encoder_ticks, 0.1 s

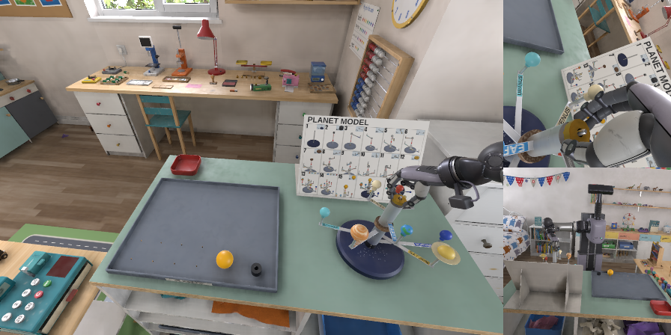R joints 120 96 77 97 -78 -73 -22, 435 -417 1033, -1 0 -100, 92 38 -1, 21, tips 14 23 105, 20 57 105, 5 57 105, -8 34 51. Torso joints 759. Base. Head -8 41. Camera 133 -14 1441, 75 -10 -65, -14 -99 0
3417,3139,2921,3148,1163,1215,1803,21,14,23,105,20,57,105,5,57,105,-8,34,51,759,0,0,2048,1957,2513

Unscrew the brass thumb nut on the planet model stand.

3405,3030,2882,2947,1389,1081,1354,7,13,43,99,18,46,102,5,48,101,-8,34,49,759,0,0,2048,1957,2513
